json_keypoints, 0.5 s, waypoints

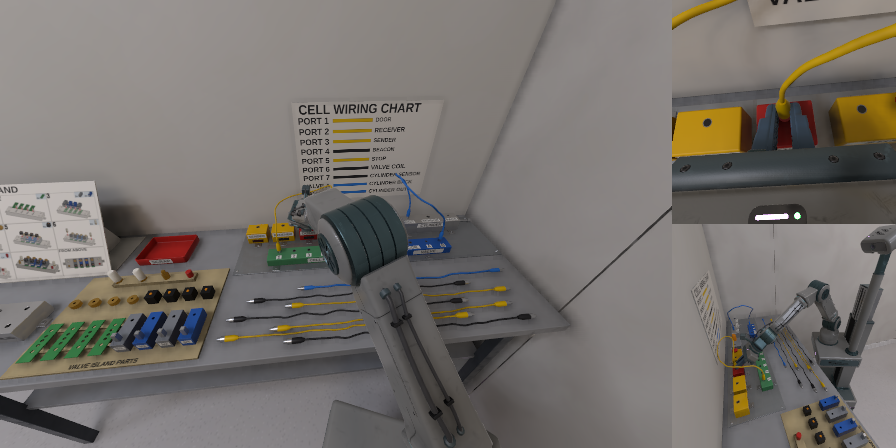R 638 443 77, 71 25 -66, 33 -94 0, 13. Base. Head 14 37. Camera 8 172 579, 77 20 -61, 25 -97 0
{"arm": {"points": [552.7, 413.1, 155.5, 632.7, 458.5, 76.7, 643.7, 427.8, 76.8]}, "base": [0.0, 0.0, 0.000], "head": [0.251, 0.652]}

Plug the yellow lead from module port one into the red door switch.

{"arm": {"points": [553.8, 413.7, 156.5, 630.3, 465.8, 76.5, 646.1, 420.9, 76.6]}, "base": [-0.1, 0.0, 0.000], "head": [0.250, 0.653]}
